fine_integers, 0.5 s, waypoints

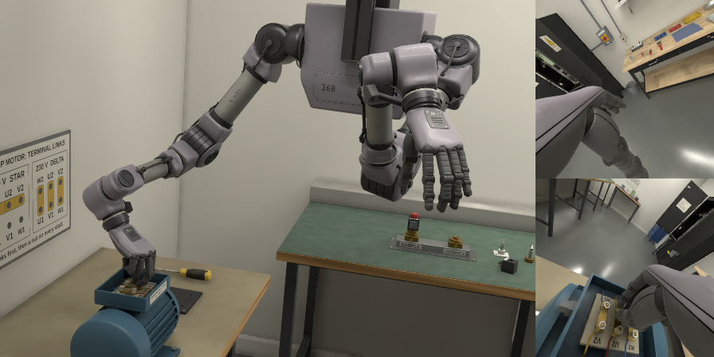R 380 -397 216, 0 0 -100, 8 100 0, 0, tips 15 40 124, 21 55 125, 5 55 125, -11 40 61, -27 38 56. L 565 263 599, 0 0 -100, -80 -61 0, 96, tips 15 12 123, 26 -105 124, 5 -106 125, -16 -106 122, -40 -102 103. Base. Camera 1638 436 883, -89 -37 -26, -40 91 7
37963,-39724,21551,-1238,-31377,18,48,1492,3955,12388,2117,5548,12511,500,5458,12478,-1140,3995,6099,-2713,3768,5589,56470,26283,59945,28143,-13957,24,9600,1502,1198,12309,2592,-10543,12444,500,-10619,12530,-1612,-10634,12168,-3972,-10202,10318,0,0,0

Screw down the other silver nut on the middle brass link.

37794,-39440,21548,-14303,-27906,63,0,1694,5766,11687,2018,4561,12114,500,4699,12086,-1141,4094,5736,-2721,3891,5220,56437,26283,59896,28148,-13954,22,9600,1500,1194,12310,2592,-10540,12445,500,-10616,12531,-1612,-10633,12168,-3972,-10201,10319,-11,2,-1
